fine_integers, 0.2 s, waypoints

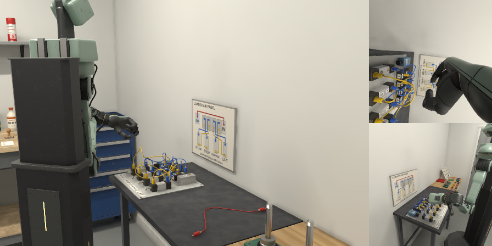R 547 -46 218, -23 -82 -52, 94 -33 11, 12, tips 22 34 129, 23 79 130, 8 53 89, -13 48 79. Base. Camera -1187 -768 651, 95 24 -19, 25 -97 0
54656,-4576,21798,19124,12663,-9646,1244,2195,3401,12876,2317,7858,13048,824,5251,8947,-1346,4850,7937,0,0,0

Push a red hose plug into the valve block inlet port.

53309,-10051,23664,21000,11373,-7347,1273,2182,3417,12825,2307,7840,13048,823,5259,8904,-1346,4852,7903,12,0,1
